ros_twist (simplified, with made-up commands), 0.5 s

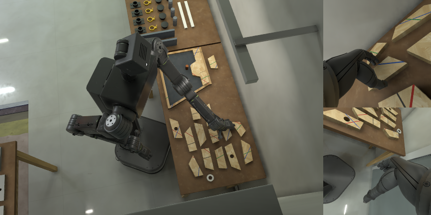R 130 -198 92, -32 0 -95, 95 0 -32, 81, tips 13 -10 103, 18 89 104, 3 90 105, -11 90 102, -24 88 86. L 577 117 26, 0 1 -100, -82 -58 0, 56, tips 13 -5 104, 20 -74 105, 5 -74 105, -8 -33 55, -18 -33 50. Base. Camera 391 -473 1645, -15 35 -93, 94 33 -3

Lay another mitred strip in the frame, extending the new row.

right_twist: {linear: {x: 0.000, y: 0.000, z: 0.000}, angular: {x: 0.00, y: 0.00, z: 0.00}}
right_gripper: {position: 0.081}
right_thumb: {thumb_x: 0.000, thumb_y: 0.000, thumb_z: 0.000}
right_index: {index_x: 0.000, index_y: 0.000, index_z: 0.000}
right_middle: {middle_x: 0.000, middle_y: 0.000, middle_z: 0.000}
right_ring: {ring_x: 0.000, ring_y: 0.000, ring_z: 0.000}
right_little: {little_x: 0.000, little_y: 0.000, little_z: 0.000}
left_twist: {linear: {x: 0.000, y: 0.000, z: -0.012}, angular: {x: 0.00, y: 0.00, z: 0.00}}
left_gripper: {position: 0.044}
left_thumb: {thumb_x: 0.000, thumb_y: -0.002, thumb_z: 0.000}
left_index: {index_x: 0.000, index_y: 0.015, index_z: 0.000}
left_middle: {middle_x: 0.000, middle_y: 0.003, middle_z: 0.000}
left_ring: {ring_x: 0.000, ring_y: 0.000, ring_z: 0.000}
left_little: {little_x: 0.000, little_y: 0.000, little_z: 0.000}
cmd_vel: {linear: {x: 0.000, y: 0.000}, angular: {z: 0.000}}
